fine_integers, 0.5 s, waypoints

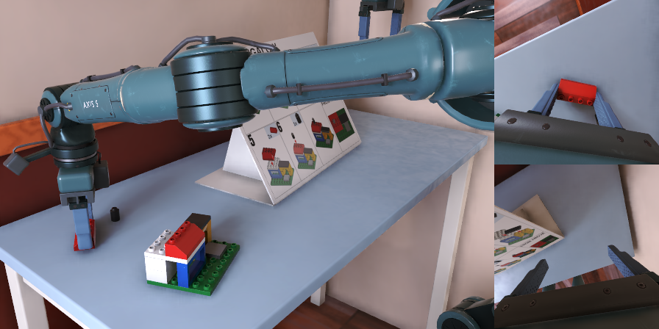R 539 -238 246, -1 1 -100, 0 -100 -1, 110. L 513 541 18, 1 0 -100, 91 -42 0, 62. Base. Camera -191 785 414, 71 -59 -37, -64 -77 0
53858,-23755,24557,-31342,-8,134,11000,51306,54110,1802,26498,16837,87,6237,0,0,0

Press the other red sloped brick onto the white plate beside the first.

53859,-23756,24555,-31342,-7,133,11000,46658,52727,4940,27677,14769,0,5276,-13,20,3
